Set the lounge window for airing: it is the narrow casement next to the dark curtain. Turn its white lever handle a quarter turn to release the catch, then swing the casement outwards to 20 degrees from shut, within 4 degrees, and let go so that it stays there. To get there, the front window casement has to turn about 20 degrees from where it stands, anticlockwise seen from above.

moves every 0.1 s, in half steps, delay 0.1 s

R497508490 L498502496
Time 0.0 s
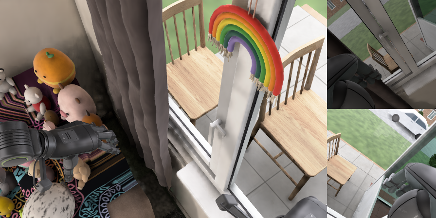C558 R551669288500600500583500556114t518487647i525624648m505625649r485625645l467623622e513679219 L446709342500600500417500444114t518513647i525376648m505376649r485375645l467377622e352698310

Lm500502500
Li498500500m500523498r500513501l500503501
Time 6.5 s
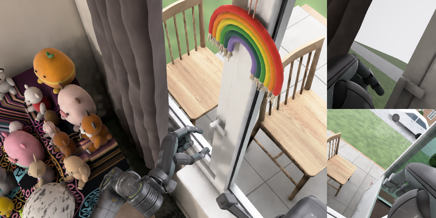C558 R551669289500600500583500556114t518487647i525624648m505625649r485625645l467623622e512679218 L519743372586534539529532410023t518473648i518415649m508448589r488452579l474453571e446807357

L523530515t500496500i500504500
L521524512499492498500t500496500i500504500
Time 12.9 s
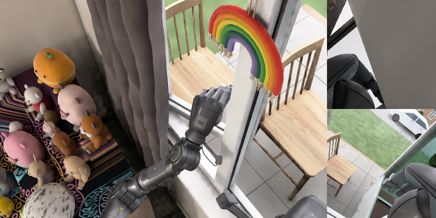C558 R551669289500600500583500556114t518487647i525624648m505625649r485625645l467623622e512678218 L541730407557510582496600492007t519465648i519433648m508447575r488449566l474450561e451815351

L461500461t500502500i499497500
L446500449498498501500t500506500i499491501m500500502r500501502l500502502
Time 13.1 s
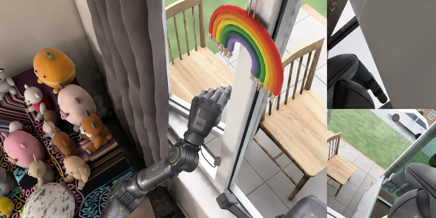C558 R551669289500600500583500556114t518487647i525624648m505625649r485625645l467623622e512678218 L540730406557509582496600492007t519464648i519433648m508447575r488449566l474450561e450815352

L426500436497498499500t499508500i499487501m500504505r500501505l500501504
L412502425496498500500t499507500i499487501m499501508r500504506l501503505
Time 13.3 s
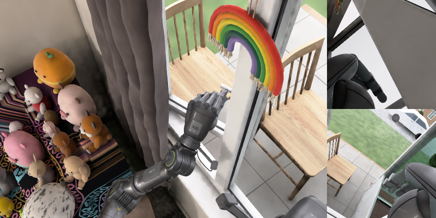C558 R550669288500600500583500556114t518487647i525624648m505625649r485625645l467623622e512678218 L536730402556510582496600491011t519466648i519429648m508447575r488449567l474451561e447817352

L404502418m499500505r500502507l501501506
L402502415497498499500m500500503r500500505
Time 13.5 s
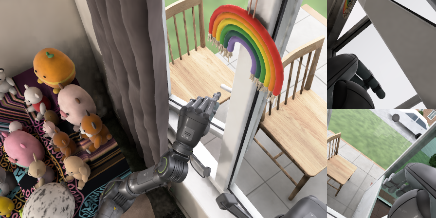C558 R551669289500600500583500556114t518487647i525624648m505625649r485625645l467623622e512679218 L529730397556510582496599490019t518471648i518420649m508450580r488451571l474452564e442817353

L414502424i500499500m500500503r500499504l500500504
L429502437500498500500r500500503
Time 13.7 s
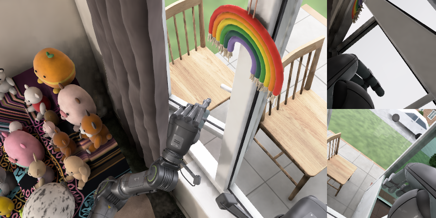C558 R550669288500600500583500556114t518487647i525624648m505625649r485625645l467623622e512679218 L521731391556511582496599489023t518473648i518416649m507448582r488452575l474453568e436818354

L455502460m500500503
Lm500500503r500500502l501500501
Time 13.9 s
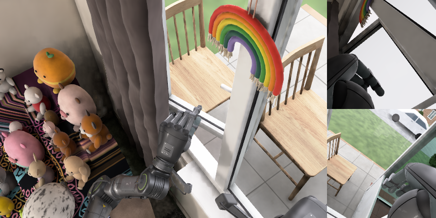C558 R550669288500600500583500556114t518487647i525624648m505625649r485625645l467623622e512679218 L515731385555511583497599489024t518473648i518416649m508449584r488452577l474453570e430817356

hold
Lm500499502
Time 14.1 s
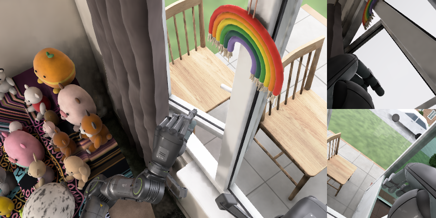C558 R550669288500600500583500556114t518487647i525624648m505625649r485625645l467623622e512679218 L512731383555511583497599490024t518474648i518416649m508449585r488452578l474453570e428817356

hold
Lm500499501
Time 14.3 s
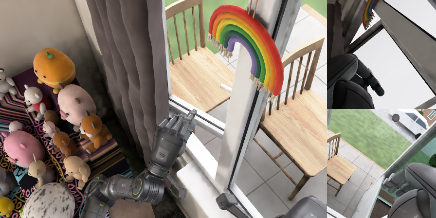C558 R551669288500600500583500556114t518487647i525624648m505625649r485625645l467623622e512679218 L512731383555511583497599489024t518474648i518416649m508449587r488452579l475453571e428817356

hold
hold
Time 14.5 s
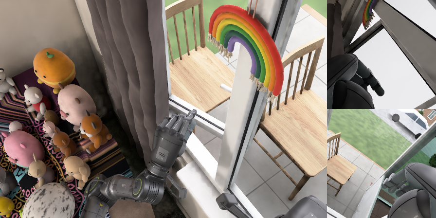C558 R551669288500600500583500556114t518487647i525624648m505625649r485625645l467623622e512679218 L512731383555511583497599489024t518474648i518416649m508448588r488452579l475453571e428817356

hold
hold
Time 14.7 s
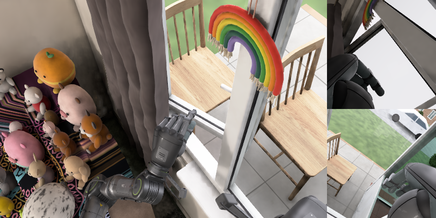C558 R550669288500600500583500556114t518487647i525624648m505625649r485625645l467623622e512679218 L512731383555511583497599489024t518474648i518416649m508448588r488452579l475453571e428817356

hold
hold
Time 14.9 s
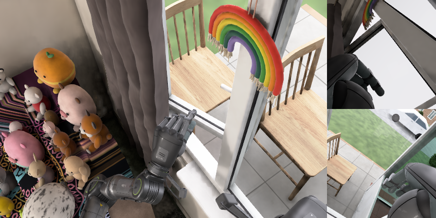C558 R551669288500600500583500556114t518487647i525624648m505625649r485625645l467623622e512679218 L512731383555511583497599489024t518474648i518416649m508448588r488452579l475453571e428817356

hold
hold
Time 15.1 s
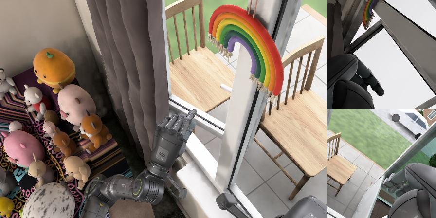C558 R551669288500600500583500556114t518487647i525624648m505625649r485625645l467623622e512679218 L512731383555511583497599489024t518474648i518416649m508448588r488452579l475453571e428817356

hold
hold
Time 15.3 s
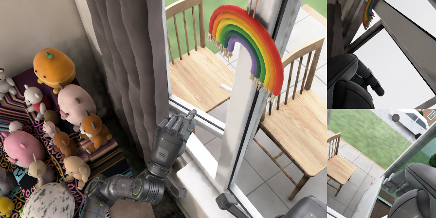C558 R550669288500600500583500556114t518487647i525624648m505625649r485625645l467623622e512679218 L512731383555511583497599489024t518474648i518416649m508448588r488452579l475453571e428817356

done
